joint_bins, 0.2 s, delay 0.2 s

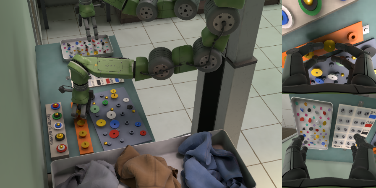R joints 35 -28 94 48 115 153 -10, 395 -419 164, 0 0 -100, 0 100 0, 126, tips 18 -74 147, 18 74 147, -18 74 147, -18 -74 147. L joints -24 11 51 31 36 -109 118, 555 -20 20, 5 -4 -100, -51 -86 1, 25, tips 18 21 131, 18 -20 131, -18 -13 128, -18 13 128. Torso joints 717. Base. Camera 803 1208 1174, -30 -70 -65, -92 38 0

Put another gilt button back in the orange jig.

128 128 128 128 128 128 128 255 128 128 128 128 128 128 128 128 128 128 128 128 128 129 128 128 128 128 128 68 128 129 128 128 127 128 128 123 129 128 133 129 128 128 128 128
